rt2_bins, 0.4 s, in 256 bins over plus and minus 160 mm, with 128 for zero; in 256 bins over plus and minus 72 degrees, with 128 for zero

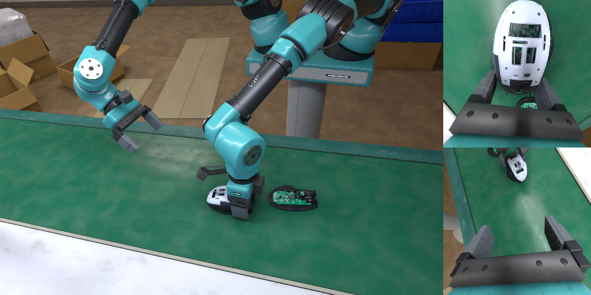R 750 -330 139, 10 71 -70, 99 -14 1, 94. L 797 -38 21, 0 0 -100, -100 0 0, 70. Camera 1246 134 648, -67 -32 -67, -35 93 -10

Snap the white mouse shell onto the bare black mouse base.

0 128 128 128 128 128 128 1 128 128 121 128 128 128 91
